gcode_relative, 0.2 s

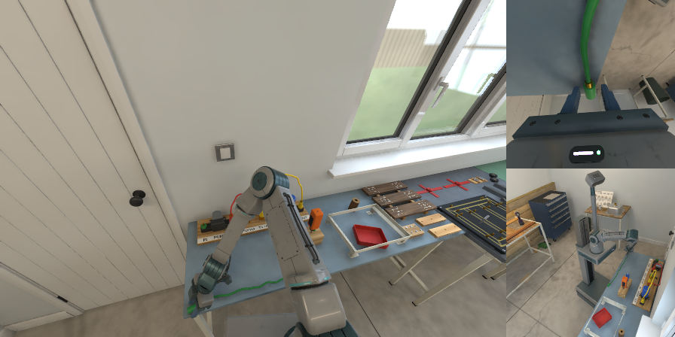R 248 366 20, -28 45 -85, -91 -41 7, 40. Base. Camera 11 146 845, 81 -4 -59, -5 -100 0

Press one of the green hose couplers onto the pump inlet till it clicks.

G91 G1 X0.2 Y-0.2 Z-1.8
